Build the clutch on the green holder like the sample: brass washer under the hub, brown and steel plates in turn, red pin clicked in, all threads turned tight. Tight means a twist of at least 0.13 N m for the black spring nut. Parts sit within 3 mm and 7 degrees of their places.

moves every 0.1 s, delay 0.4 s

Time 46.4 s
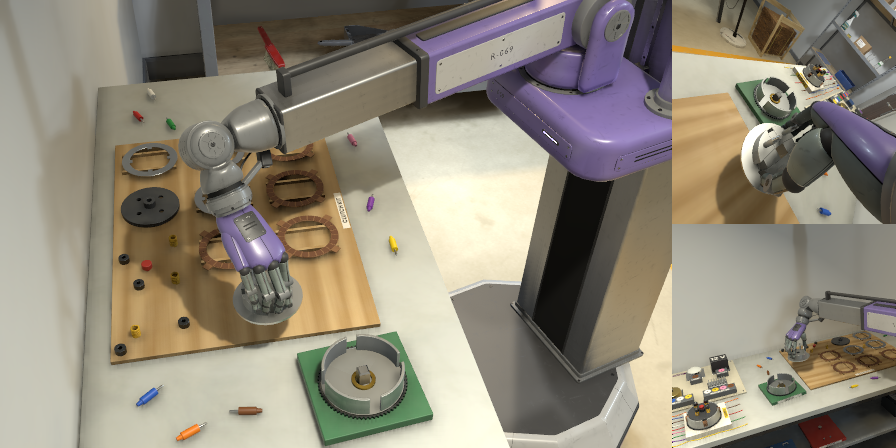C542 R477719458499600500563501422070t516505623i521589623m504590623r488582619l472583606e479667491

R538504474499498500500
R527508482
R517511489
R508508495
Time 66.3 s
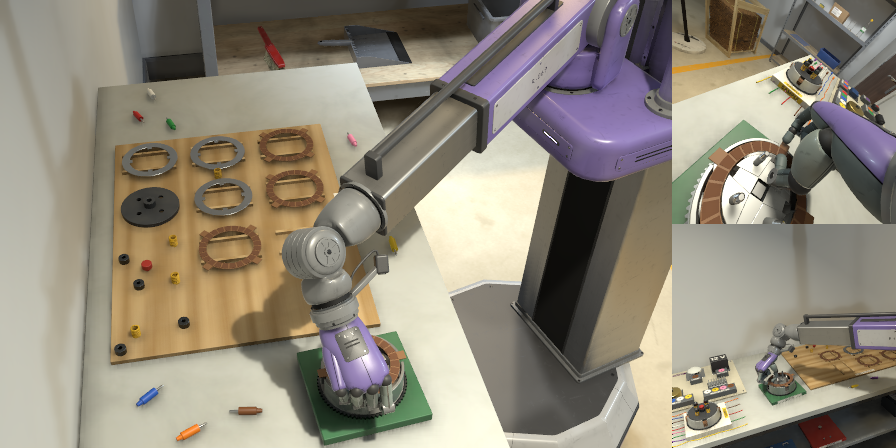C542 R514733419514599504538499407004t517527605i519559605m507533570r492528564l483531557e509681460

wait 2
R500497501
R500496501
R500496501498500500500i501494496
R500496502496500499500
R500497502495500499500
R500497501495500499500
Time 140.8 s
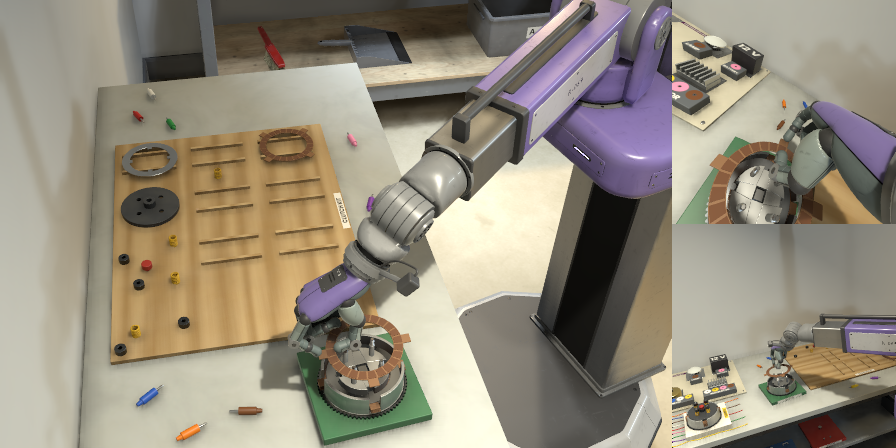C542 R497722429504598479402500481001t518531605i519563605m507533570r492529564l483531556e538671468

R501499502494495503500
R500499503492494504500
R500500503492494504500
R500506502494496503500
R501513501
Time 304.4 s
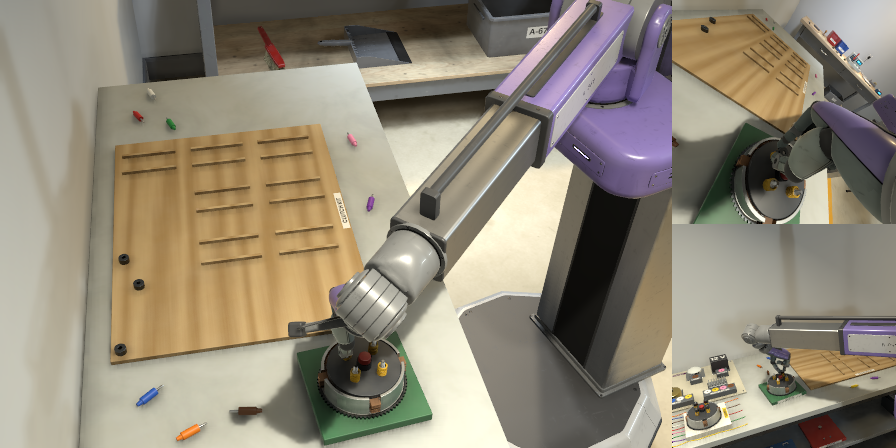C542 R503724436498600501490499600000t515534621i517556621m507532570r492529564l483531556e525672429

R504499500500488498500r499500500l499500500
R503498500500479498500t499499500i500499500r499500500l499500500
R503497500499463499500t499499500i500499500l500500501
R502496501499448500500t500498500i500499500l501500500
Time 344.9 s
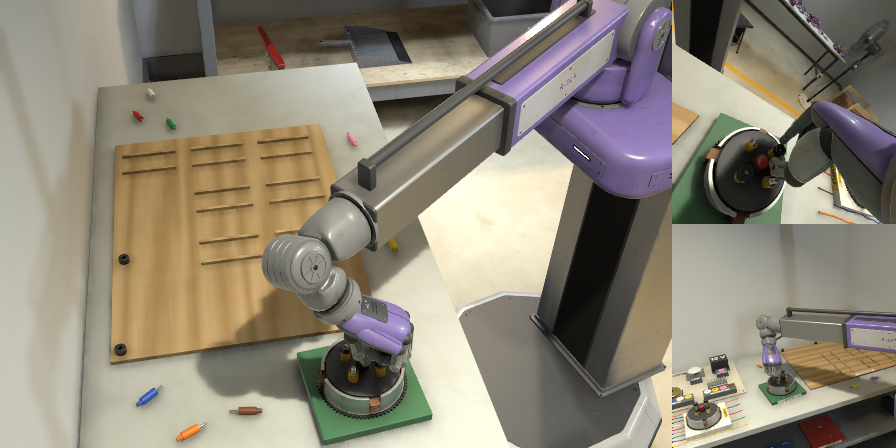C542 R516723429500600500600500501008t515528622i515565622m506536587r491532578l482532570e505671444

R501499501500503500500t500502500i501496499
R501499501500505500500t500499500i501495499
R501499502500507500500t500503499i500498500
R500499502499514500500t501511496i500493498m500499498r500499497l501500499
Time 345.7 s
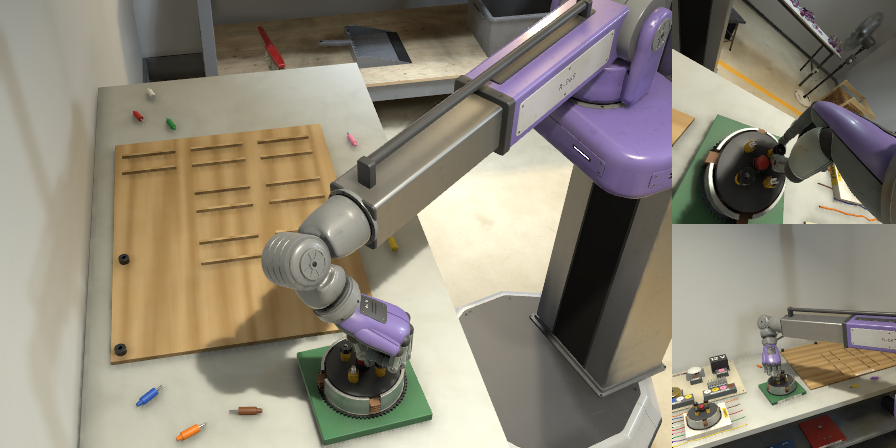C542 R516724429500600500600500496002t515532622i516563622m506536587r491532578l482532570e505671445

R501499502499563500500t503517493i502485496m501499496r500499496l501500496
R501499501499563501500m501499496r500499496l501499496
R501499501499563501500m500499496r500499496l500499496
R501499502499564501500m500499496r500499496
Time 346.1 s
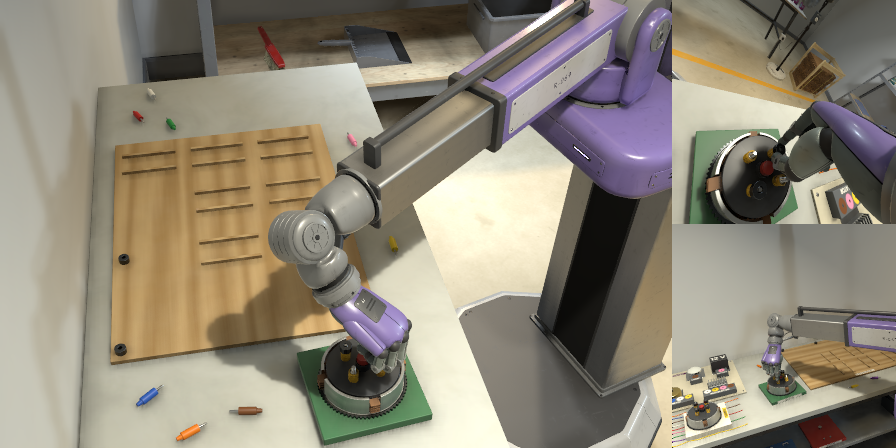C542 R516724429499600501586501449000t515535622i516561622m506534582r491531574l483531566e508671457

R501500502500563501500m500499496r500499496l500500498
R501499501500561501500t503518493m500499496r500500496
R500499501500558502500m500500497r500500496l501501499
R500499501500558502500
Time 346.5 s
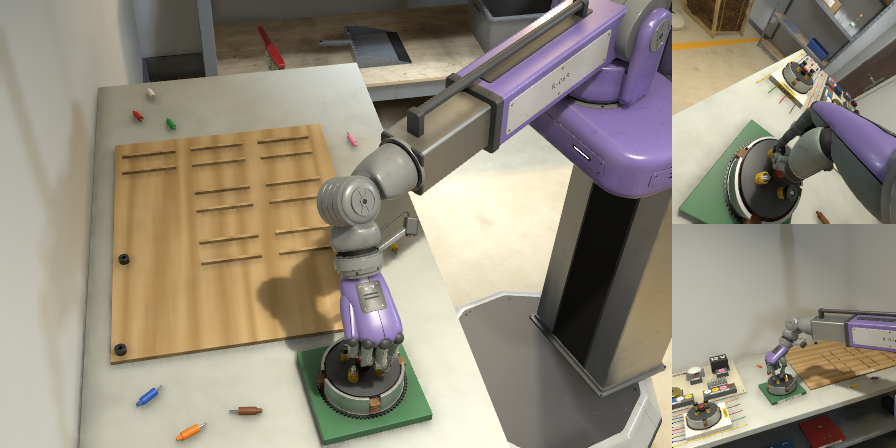C542 R516724429500600501518501402000t515534622i516561622m507533577r491530570l483530560e525671473

R501499501500559502500m500501498r500500496
R500499501501561502500
R500499501501563501500
R500499500501564501500
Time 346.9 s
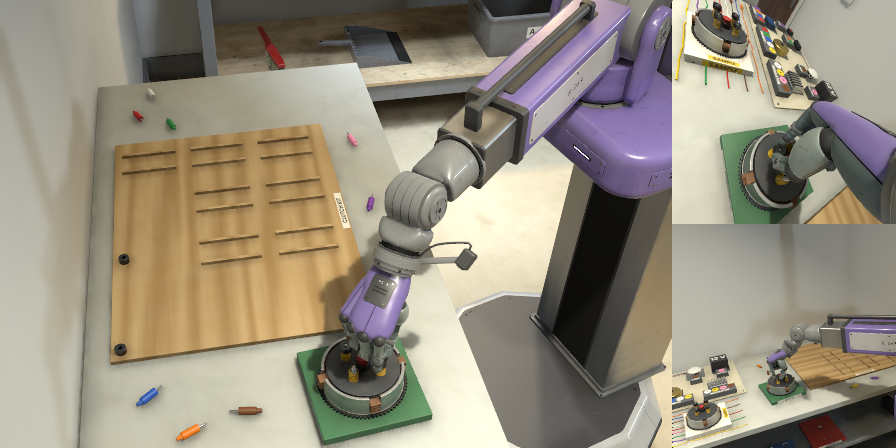C542 R516724429502600501448502415000t515534622i517561622m507531573r492529567l483530558e545671473

R500499500501564501500
R499499501502564501500
R499499501502564500500
R500499501502564499500
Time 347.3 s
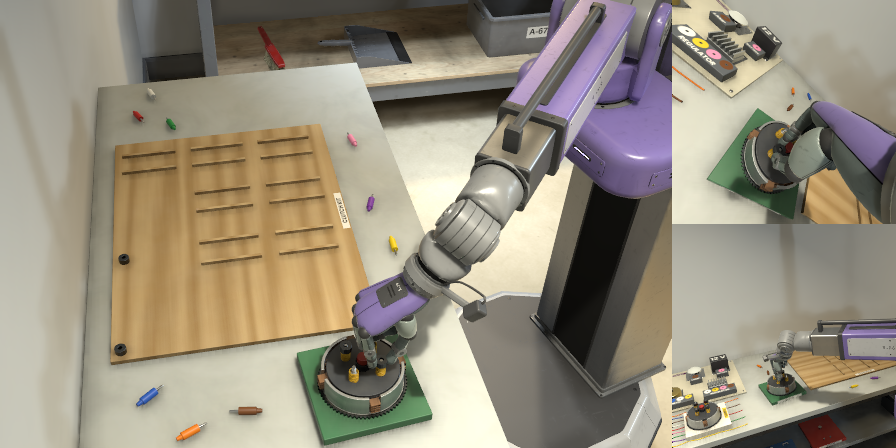C542 R516724429501600500401501488000t515534622i517561622m507532571r492529565l483531556e555671458

R500499501501563499500
R499498501502546499500
R499498501502524499500
hold
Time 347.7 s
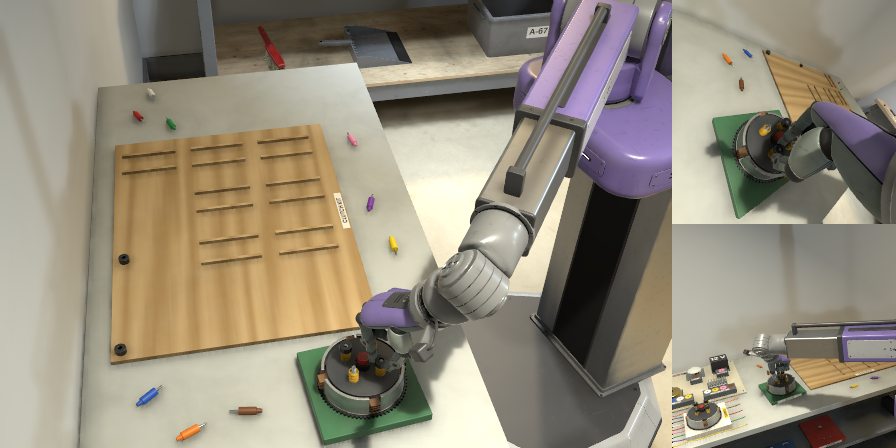C542 R516724429500600499419501559000t515534622i517560622m507532571r492529565l483531556e551671436

Rt505518493m500500499l500500501
R500499501
R500499501500499500500t503512496i501491498r500500499
R500499501500498500500t500503499i500498499m500500501l501500500
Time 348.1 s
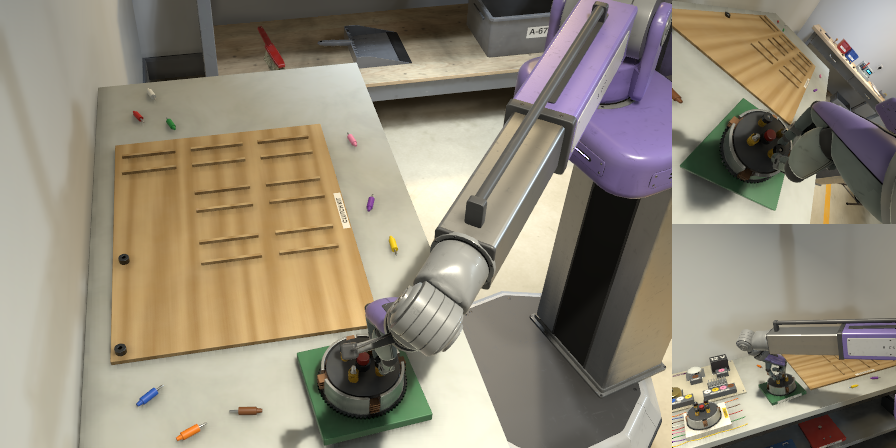C542 R516724429500600500480500598000t515534622i517560622m507532571r492529565l483531556e538671425

R500498501500494500500t499500500i500501500m500500501r500500501
R500498501500486500500t499500500
R500497501500474500500t499499500i500501500
R501497501500457500500i500501500r500500499
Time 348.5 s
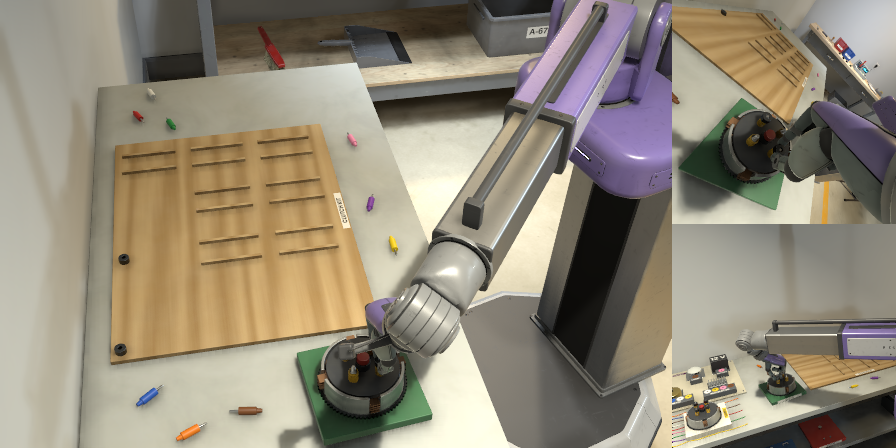C542 R516724429500600500480500598000t516534622i516561622m507532570r492529564l483531556e537672425

R501496501500444500500t500497499i500504500r500500499
R501497502499438500500t500493500i499507501m500501503r500500503l500499504
R501498502499436500500t500494500m500499507l499500509
R501499502499435501500t500497500i499503500m500502510r499502509l499500507
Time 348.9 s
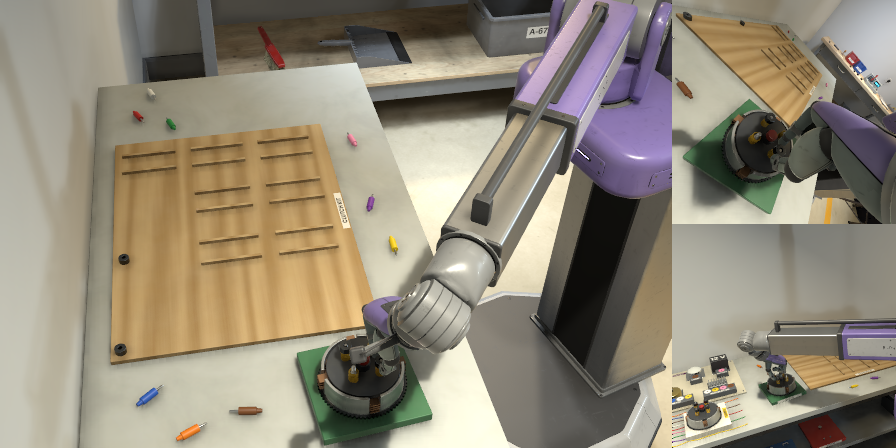C542 R516723429501600500463500593000t515532622i516562622m507532571r492529565l483531556e541671427

R501499501499435501500m500501505l499502509
R501499501499436500500m500501503r499502506
R500498502499436500500m499501503r500501503l500502505
R500498502498438500500r500501502
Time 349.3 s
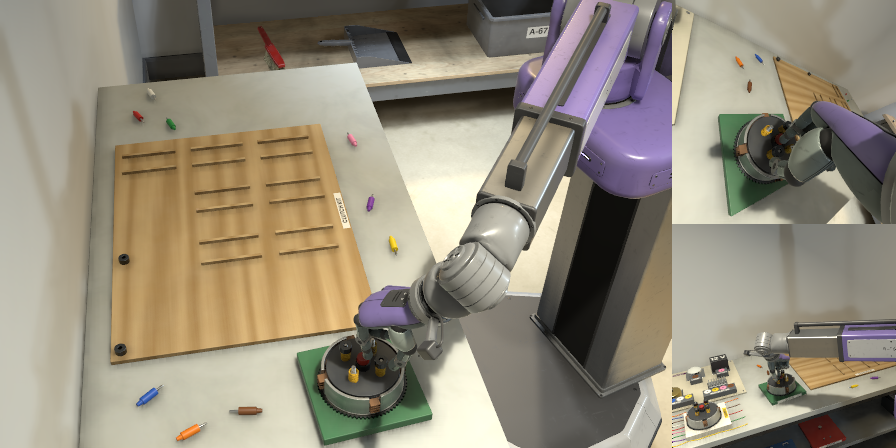C542 R516723429502600501408501539009t515527622i516569623m507533574r492529568l483530560e554670444

R499498502498440500500m500501503l500501502
R499499501498442500500m500501503r500500501
R499499501498442499500m500501503
R500499500498439499500m500501503
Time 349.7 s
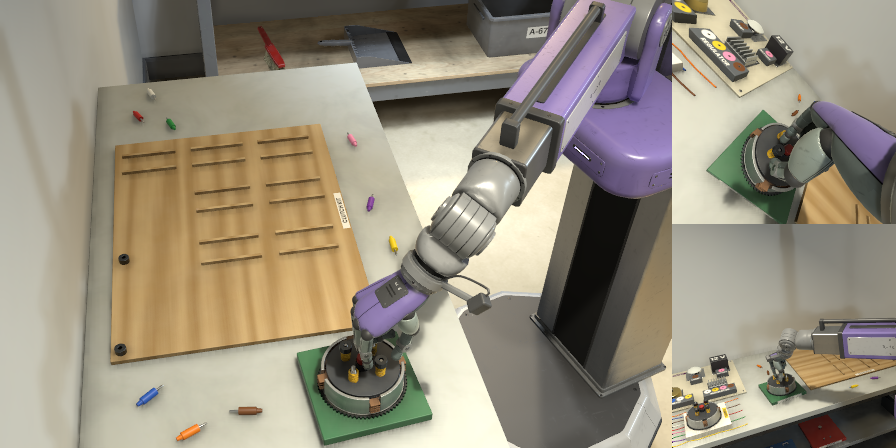C542 R516723429501600502411502455010t515526622i515569623m507534581r491531576l482532568e553670465

R499498500499437499500m500501502
R499498500499436499500
R499498501499435498500
R500498501500435498500
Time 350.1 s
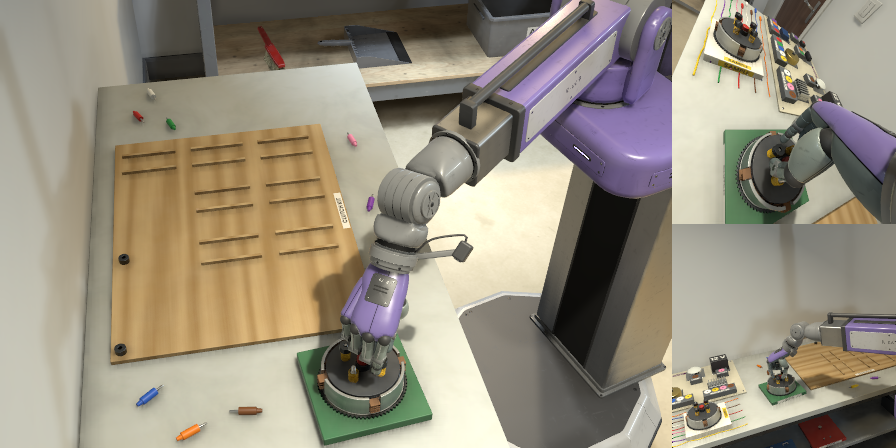C542 R516723429499600502460501408011t515526622i515569623m506535584r491532578l482533570e538670475

R500498501500435498500
R500499501501436499500
R500501501501437499500
R500501500501454499500
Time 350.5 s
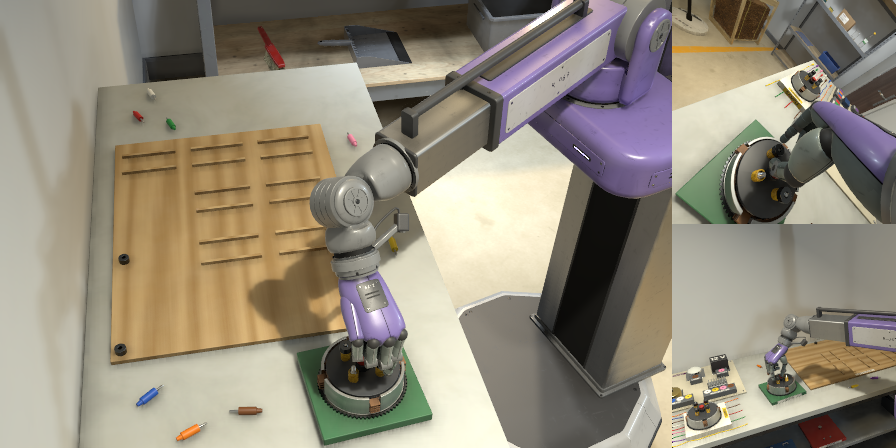C542 R516723429498600501541501409011t515526622i515569623m506536586r491531578l482533570e518670468

R500500500501478498500
hold
hold
R501498502
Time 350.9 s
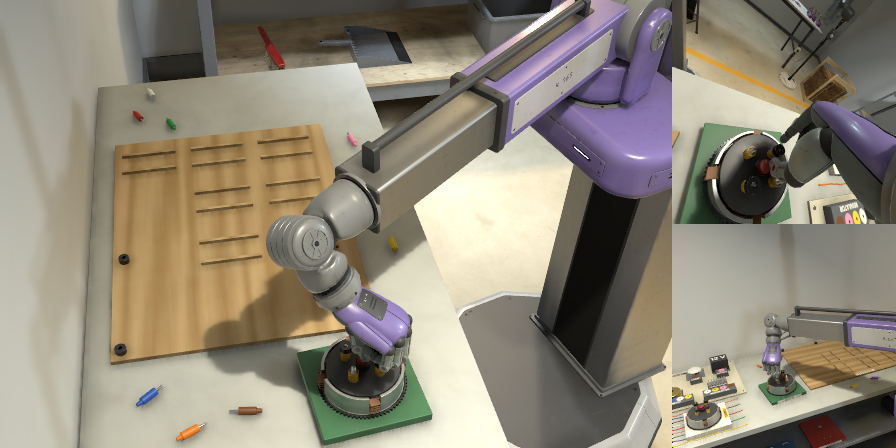C542 R516723429498600499599501483011t515526622i515569623m506536586r491531578l482533570e506671449

hold
Rt500501500i500503500l501500501
Rt500504500i500499500
Rt500505500
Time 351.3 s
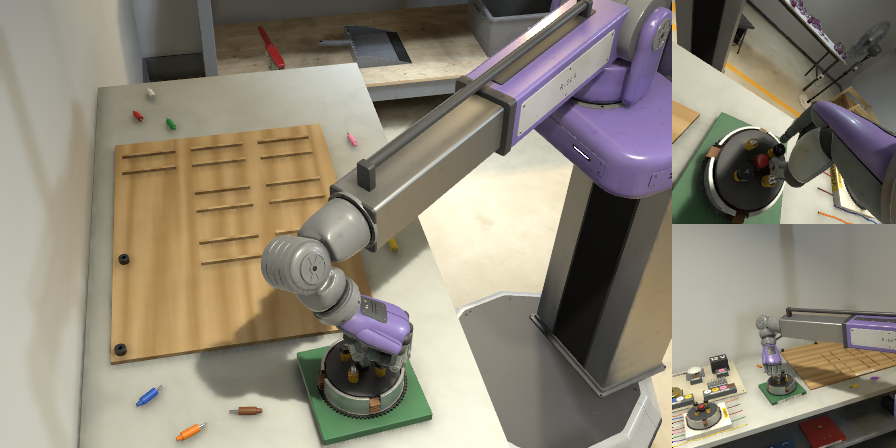C542 R516724429500600500600500502011t515526622i515569623m506536586r491531578l482533570e505671443

R501499501500501501500
Rt500504500i500498500
R501499501500501500500t500504500
Ri500498500
R500499501500502500500t500499500i500498500
Ri500498500
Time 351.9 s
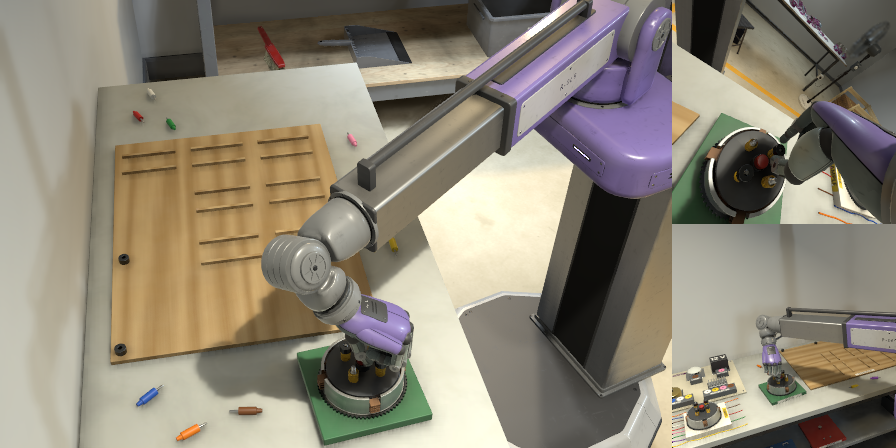C542 R516723429500600500600500502007t515530622i515568623m506536586r491531579l482532570e505671443

R501499502499504500500i500497500
R501499502499506500500i501496500
R500499502500513500500i501495499
R500499501500521500500i501495499
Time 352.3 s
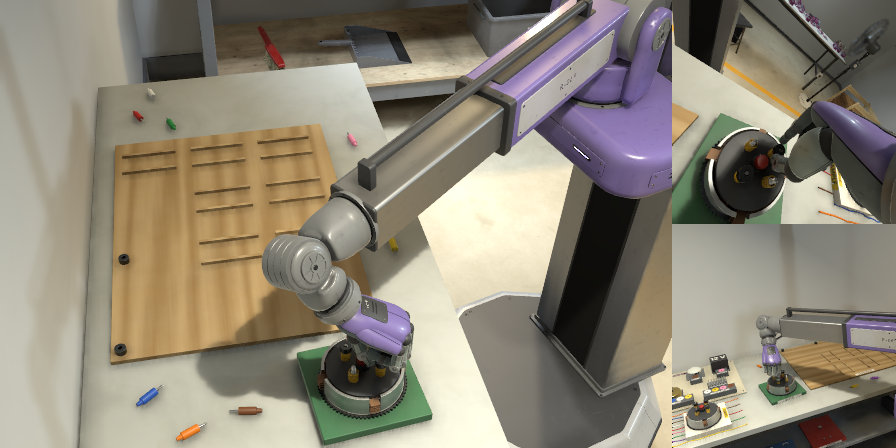C542 R516723429500600500600500500004t515532622i515566623m506536586r491531579l482532570e505671444

R500499501500536500500t500503499i500498499
R500499501499551500500t501510497i501491498m500499498r500499497l501499498
R500499502499561500500t502516495i502485496m500498496r500499496l501499496
R501499502499563500500t503517494i503482495m500498496r500499496
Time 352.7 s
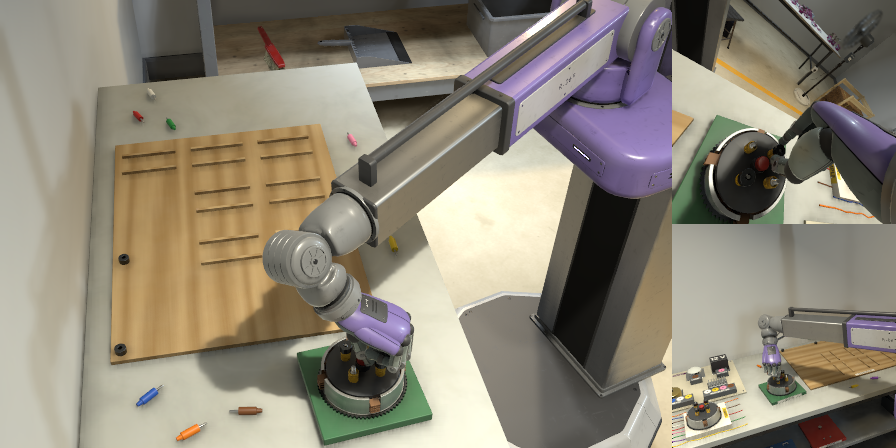C542 R516724429500600500600500491003t515531622i516563622m506536586r491531579l482532570e506671446

R501499502500563501500t503515494m500498496r500499496l502499496
R500500502500564501500m500498496r500499496l502500496
R501500502499564501500m500499496r500499496l501500496
R501500502499563501500m500499496r500499496l501499496
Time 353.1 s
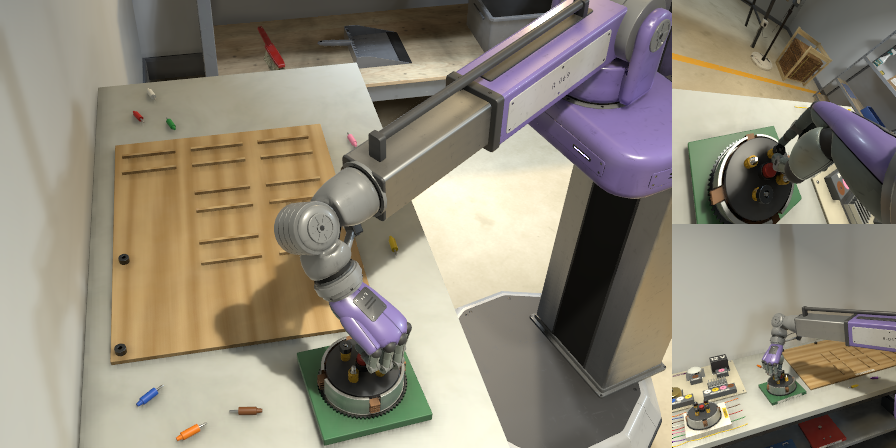C542 R516724429500600501576500435000t514534621i516561622m506535585r491531577l482532568e511671461

R501499502500561501500m500499496r500499496l500499496
R501499501500559502500m500499496r500499496
R501499501500559502500t504514495m501499496r500499496l500500498
R501499501500560502500m501500496r500500496l500501498
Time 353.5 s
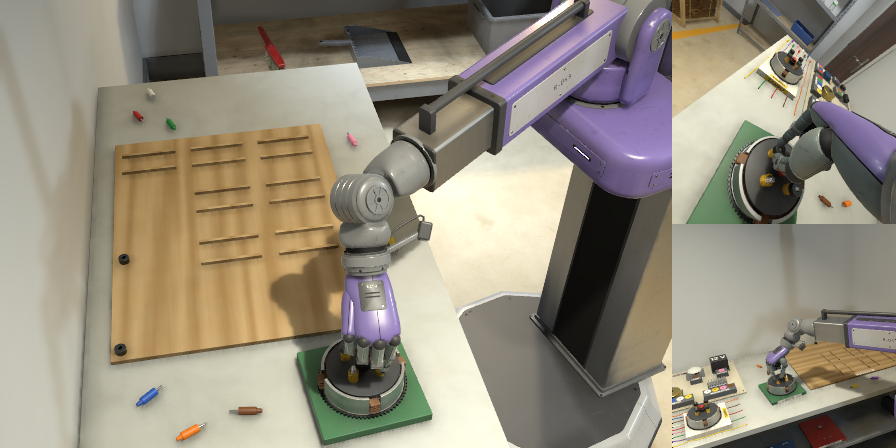C542 R516724429501600501512501401000t514535621i517560622m506533580r492530573l484531563e529671474

R500499501500561501500
R500499501501562501500t505515494m500500497r500500497
R500499501501564501500
R500499500501564501500m500501498r500500497
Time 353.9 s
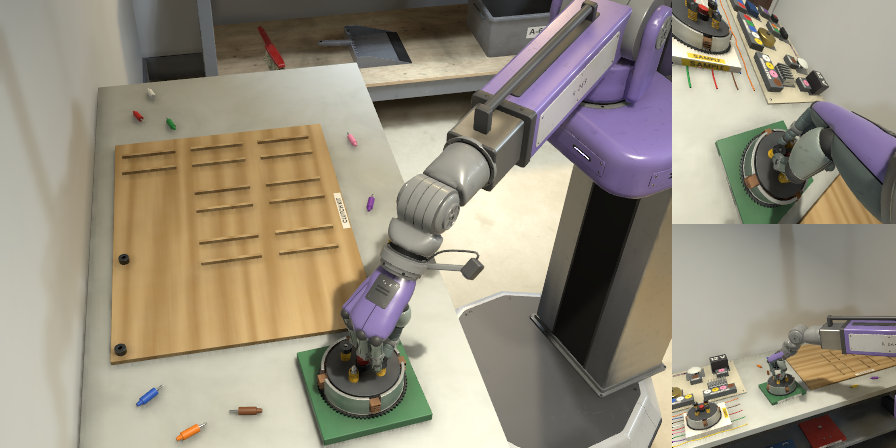C542 R516724429501600501429502430000t514535621i517560622m507532575r492528568l483530559e548671471

R500499500501564501500
R500499500502564500500
R500499500502564500500
R500499500501564499500
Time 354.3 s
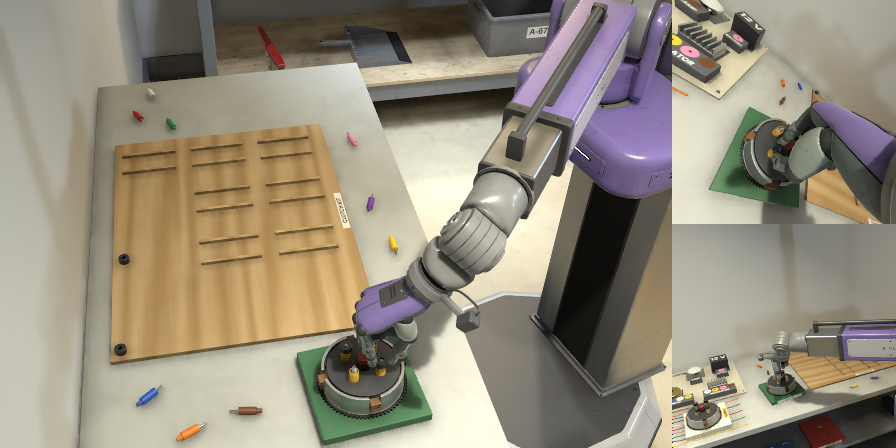C542 R516724429502600499400502505000t515534621i517560622m507532571r492528565l483531557e555671454

R500499501501551500500
R500499500501529499500
hold
hold
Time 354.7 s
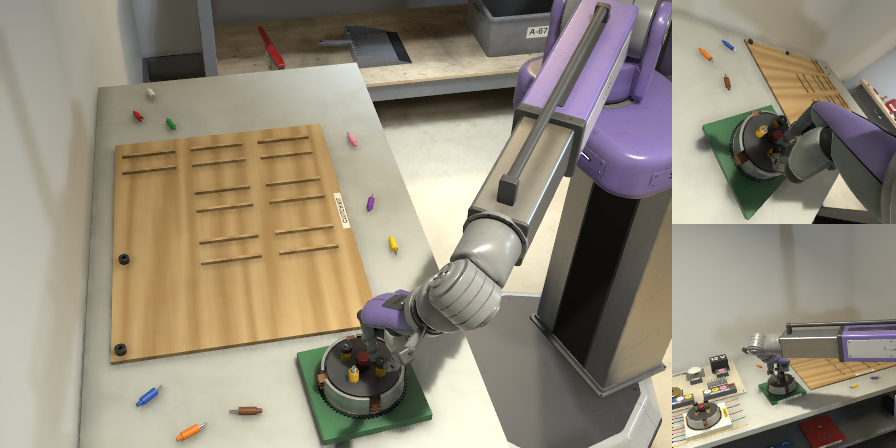C542 R516724429500600499439501579000t515534621i517560622m507533570r492528564l483531556e547671432

R500499501
Rt503512496i501488497
R500499501500498500500t501504499i500496499r500500499
R500499501500495500500t500499500i500501500r500500501l500500499
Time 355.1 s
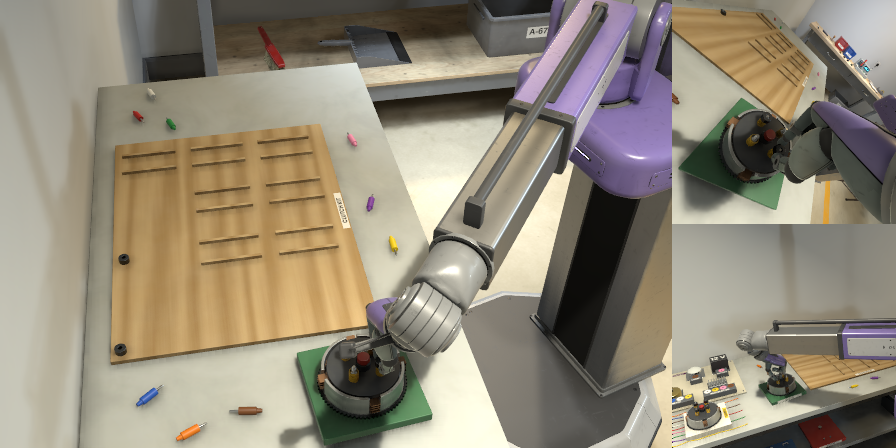C542 R516724429500600499481501598000t515534621i517560622m507533570r492528564l483531556e537672425

R500498501500487500500r499500500l500500499
R500497501500477500500i500501500r500500499l500500501
R500496501500461500500t500499500r500500499l500500501
R500496501500447500500t500497500i500502501
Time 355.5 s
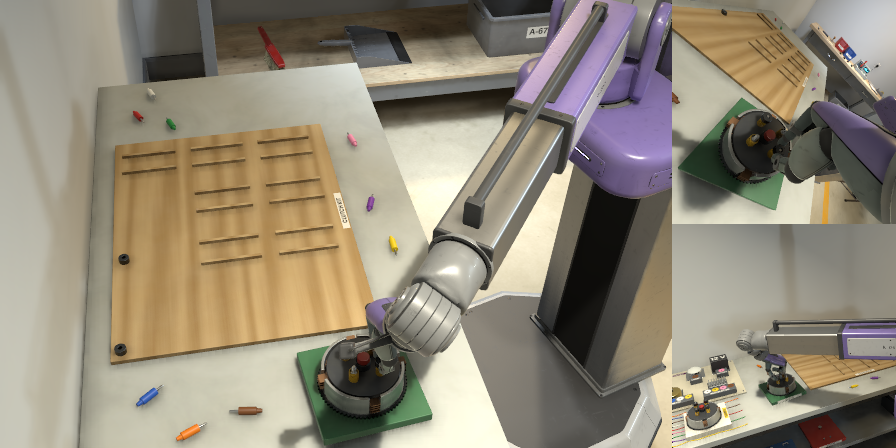C542 R516724429500600500479500598000t514533622i517560622m507533570r492528565l483531556e537672425

R501497501500438500500t500493500i499507501m500500505r500500503l500500502
R501498502499436501500i499508501m499501510r500499505l500500508
R501498502499436501500t501497500i499505500m499502511r500502509l500500510
R500498502499436501500i499501500m499503510l500500505
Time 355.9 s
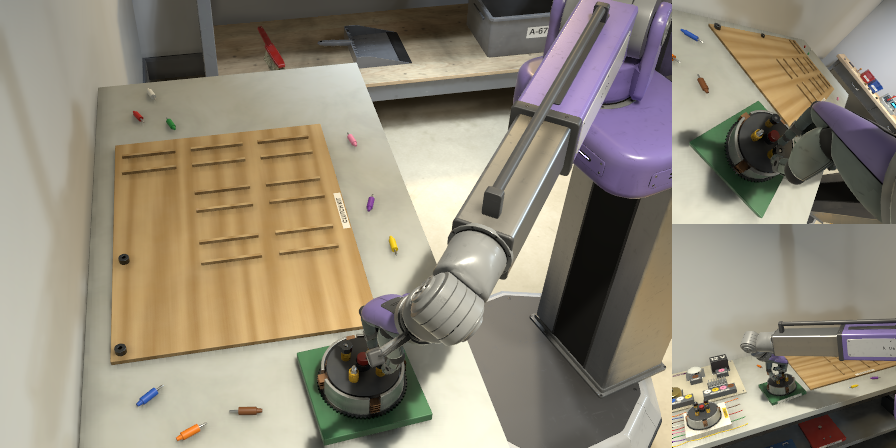C542 R516723429501600500444500583001t514531622i517562622m507533570r492528565l483531556e544671429

R500499501499435500500m500501503r500501504l500500505
R501499501498435500500m500501503r499501503l500500504
R501499502498438500500m500501503r499501504l500502505
R500498502498440500500r499501502l500501502
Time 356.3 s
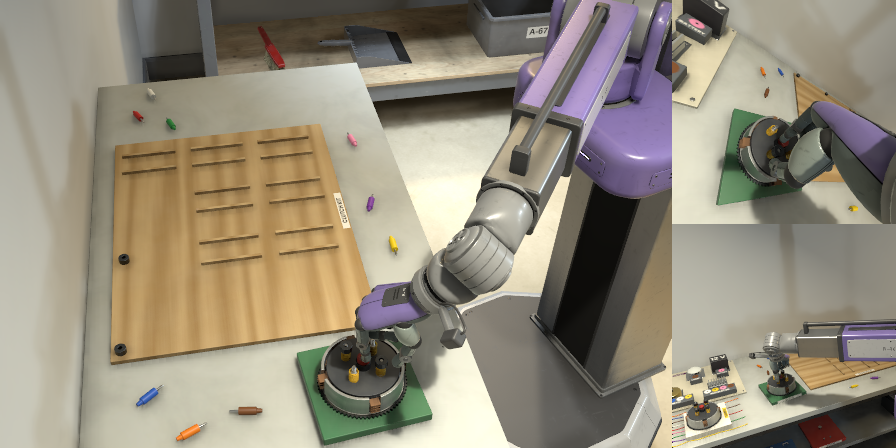C542 R516723429501600501403501523011t515526622i516569623m507534579r492528571l482531563e555670448

R499498501499442500500m500501502r500501501l500501502
R498498501498441500500l500501502
R499499501498440499500m500500501
R499499501499438498500
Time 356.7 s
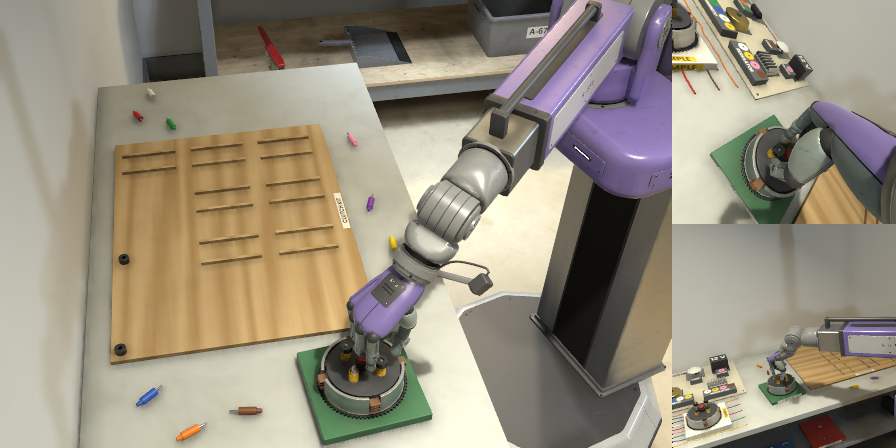C542 R516723429500600502425501434012t515526622i515569623m506536585r491531577l482532569e551670468

R500499500499436498500l500500501
R500498500499435498500
R500498501499436499500
R500498501500435499500
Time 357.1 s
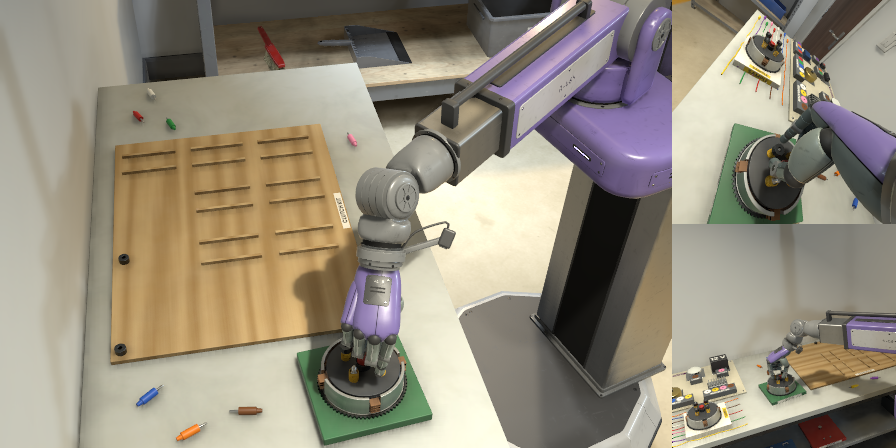C542 R516723429499600501495501400012t515526622i515569623m506536586r491531578l482532570e534670475

R500499501501435499500
R500501501501435499500
R500501501501450498500
R500500501501474498500
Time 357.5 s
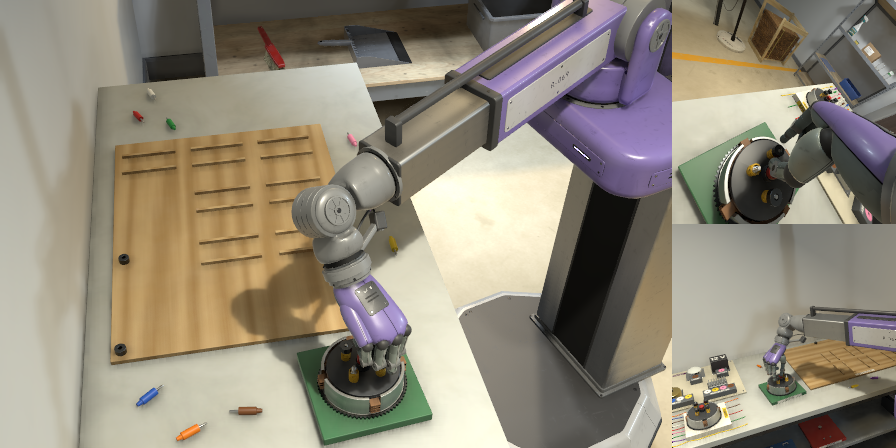C542 R516723429498600499572501431012t515526622i515569623m506536587r491532578l482532571e514670465

R500499501501492499500t498500501
hold
hold
R500499501t500502500i500496500
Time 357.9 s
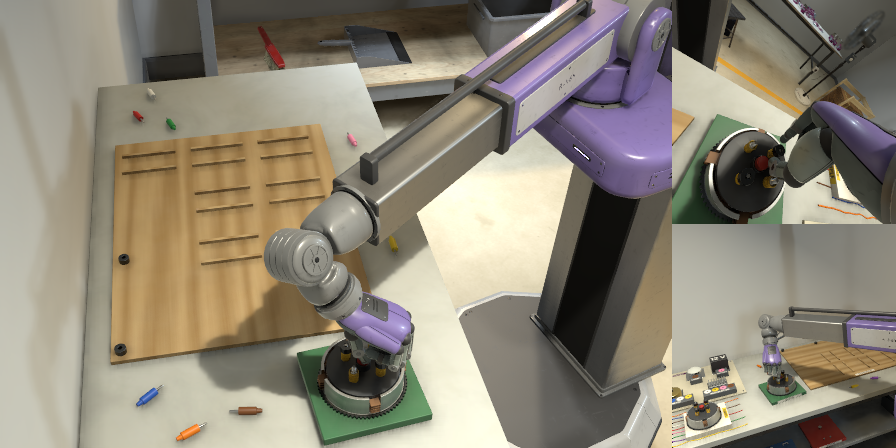C542 R516723429499600499600501499011t516526621i515569623m506536587r491532578l482532571e506671446

R500500501501501500500t500506499i500493499
Ri501494499
R501499501500501500500t500505500
Rt500504500i499504500
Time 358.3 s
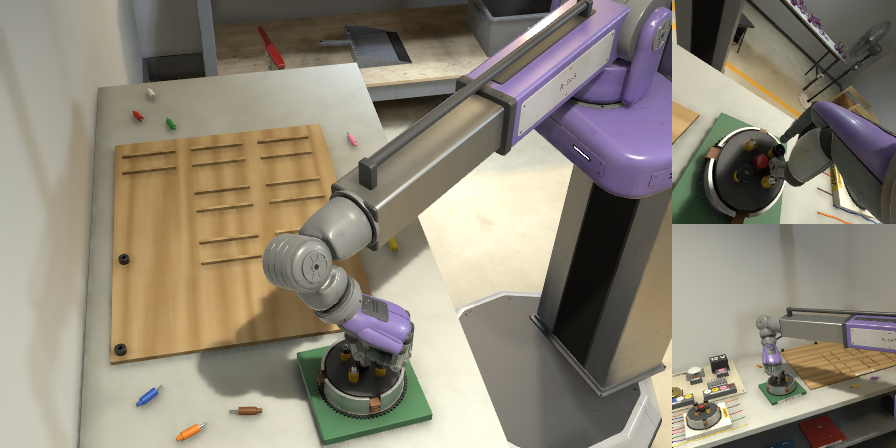C542 R516723429500600500600500502011t515526622i515569623m506536587r491532578l482532571e506671444

R500498501500501500500t500503500i499506501
R500499501500502500500i500502500
R500499502500503500500t501509497i501492499m500499497r500499497l501500498
R501499502500504500500t502515494i502484497m500498496r500499496l502499496
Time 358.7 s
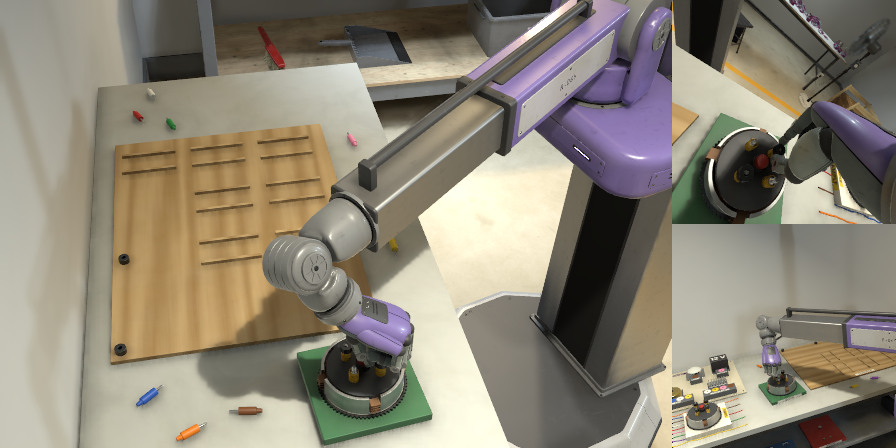C542 R516724429500600500600500501003t515532622i516563622m506536587r491532578l482532571e506671443

R501498501500507500500t502516493i502485496m500498496r500499496
R501498501500514500500t502517493i502485496m500498496r500499496l502499496
R501499501499524500500t502518493m500498496r500499496l501499496
R501499502499539500500m500499496r500499496l501499496
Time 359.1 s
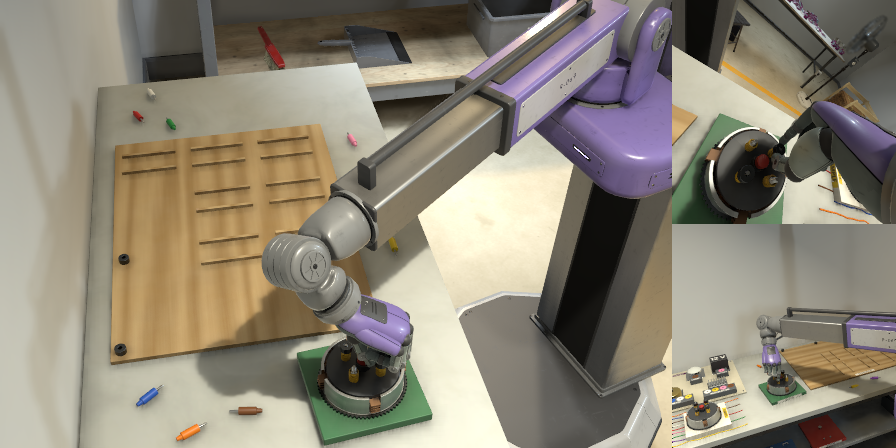C542 R516724429500600500600500498000t515534622i516564622m506536585r491531577l482532569e505671444

R501499502499553500500m500499496r500499496l501499496
R501499502500561500500m500499496r500499496l501500496
R501499501500563500500t503517493m500499496r500499496
R501500501499563501500m500499496r500499496
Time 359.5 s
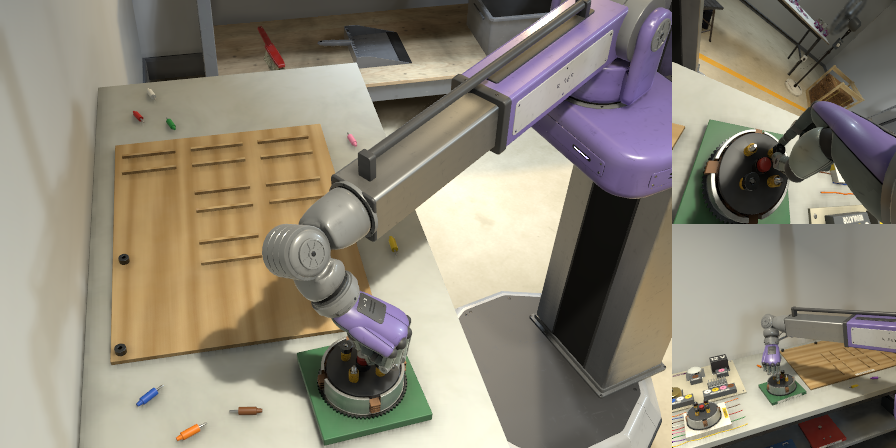C542 R516724429500600500597500475000t515535621i516562622m506533580r492530573l483531564e506671449

R501500501499564501500m500499496r500500496l500501498
R501500501499564501500
R500500501500563501500m500500497r500500496
R500500501500561502500
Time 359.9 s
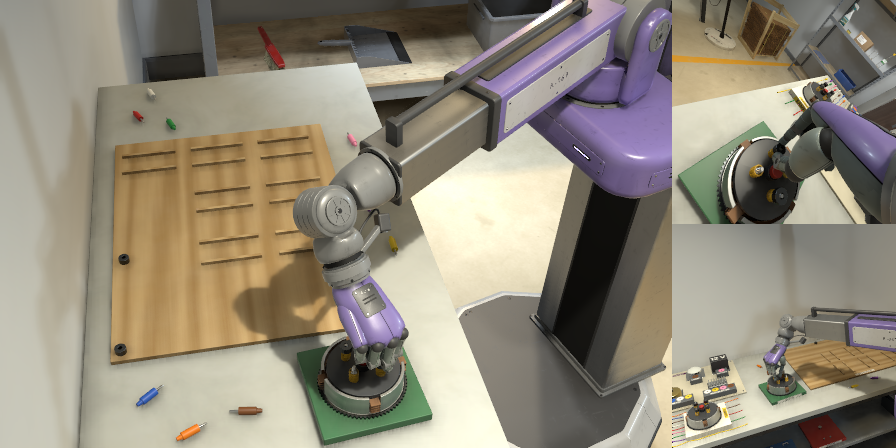C542 R516724429501600501558501418000t514535621i516562622m507532576r492529569l484530559e515671466

R500499500500560502500
R501499500500559502500t502516494m500501498
R500500500500560502500
R500500500500561502500
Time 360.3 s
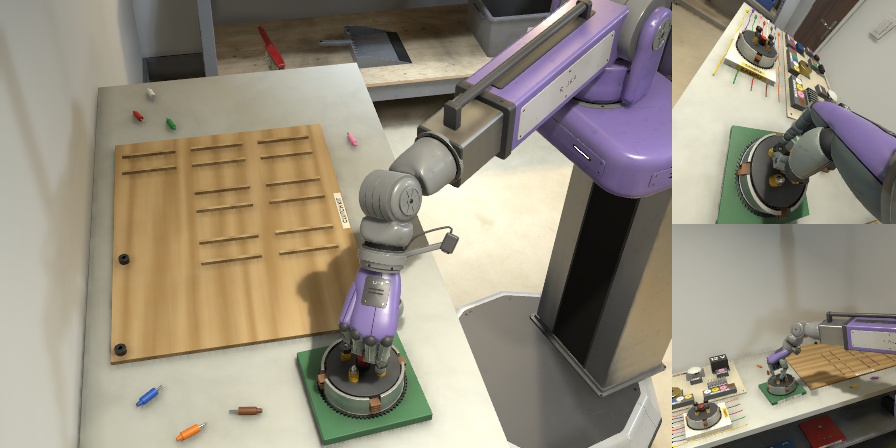C542 R516724429502600501476501403000t515536621i516562622m507531572r492529566l483531557e535671475

R499499500501563501500
R499499501501564501500
R499499501501564501500
R499499501501564501500
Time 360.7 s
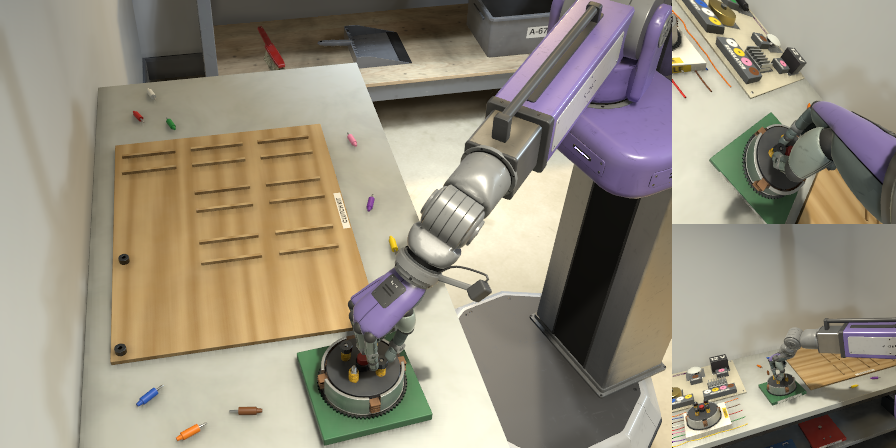C542 R516724429502600500414501450000t515536621i516562622m507532570r492528565l483531557e552671467

R499499501502564500500
R499499501502564499500
R499499501502563499500
R499499501502547500500
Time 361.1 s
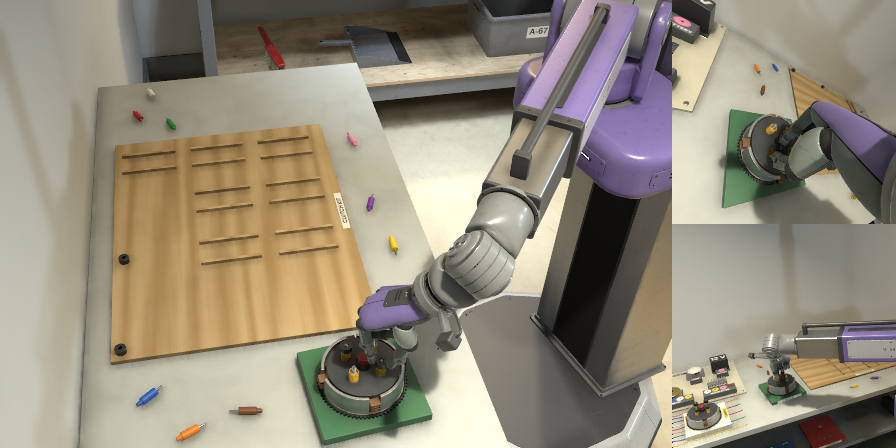C542 R516724429500600498409501541000t515535621i516562622m507533570r492528565l483531557e555671447

R499499502502524500500
R500499502501507499500
hold
hold
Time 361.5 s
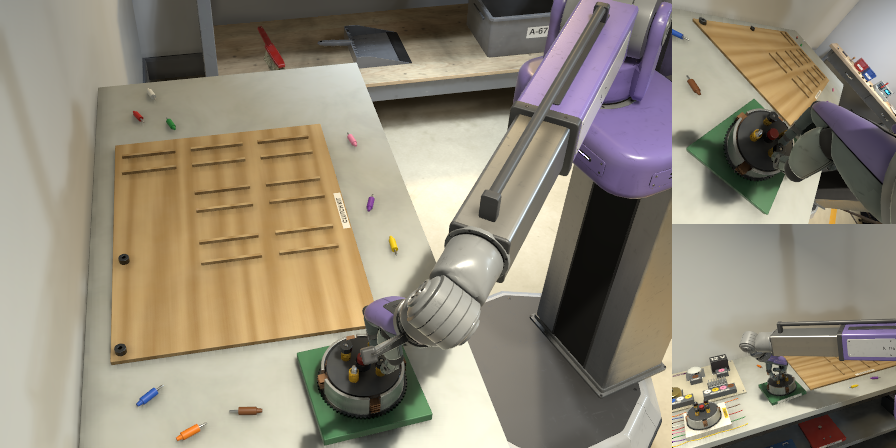C542 R516724429499600499470501595000t515535621i516562622m507533570r492528565l483531557e543671428

R499499502500498500500t502511496i502491498
R500499502500495500500t500503499i500498499r500500499
R500498502500487500500t500499500i500501500r499500500
R500497502500477500500r499500500
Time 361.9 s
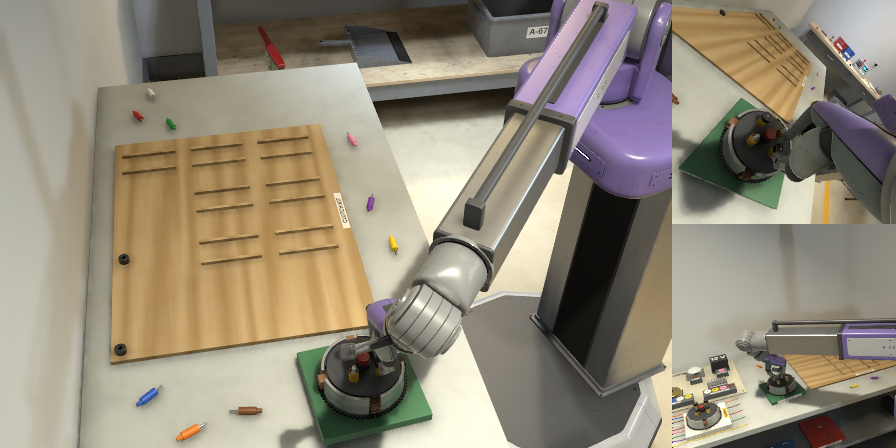C542 R516724429500600500481500598000t515535621i516562622m507533570r492528565l483531557e538672425

R500496501500461500500i500501500r500500499
R500496501500447500500t500500499i500502500r501500500
R501496501500437500500t500498499i500504500
R501497502500435501500i500503500
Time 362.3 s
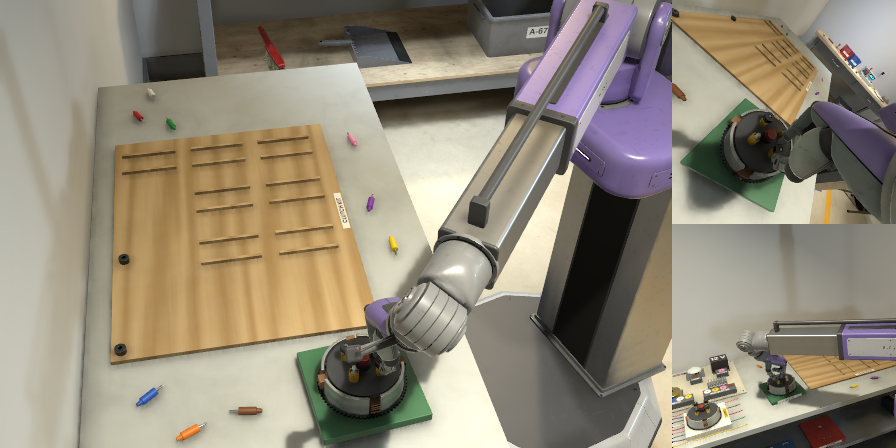C542 R516724429500600500470500595000t514533622i516563622m507533570r492528565l483531557e539672425

R501498502499435501500t500498500i500501500
R501499502499435500500t500497500m500500504r499500503l500500503
R500499501499435500500t500496501i499501501m500501507r499501505l499500505
R500499501499436500500m500502512r499501505l499501509
